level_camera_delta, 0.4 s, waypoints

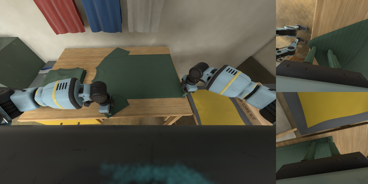R 320 555 355, 0 100 0, 4 0 -100, 40. L -175 550 220, 0 100 -1, -3 1 100, 40. Base. Head 0 57. Camera 1352, 0 84 54, 100 0 0

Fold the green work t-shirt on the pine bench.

R498508500 L500512500500500500500
